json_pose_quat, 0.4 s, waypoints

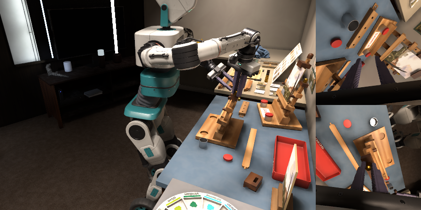R 445 -197 271, -4 24 -97, -72 67 19, 17. L 453 230 141, 77 -41 -48, 63 58 52, 40. Base. Camera 353 -1219 669, -24 87 -43, 97 26 -1
{"right": {"position": [0.445, -0.197, 0.271], "rotation": [0.029, -0.392, 0.912, 0.118], "gripper": 0.017}, "left": {"position": [0.453, 0.230, 0.141], "rotation": [0.507, 0.455, 0.731, 0.037], "gripper": 0.040}, "base": [0.000, 0.000, 0.000]}

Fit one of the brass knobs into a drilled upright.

{"right": {"position": [0.444, -0.198, 0.270], "rotation": [0.023, -0.391, 0.913, 0.116], "gripper": 0.032}, "left": {"position": [0.481, 0.271, 0.121], "rotation": [0.469, 0.339, 0.815, 0.024]}}
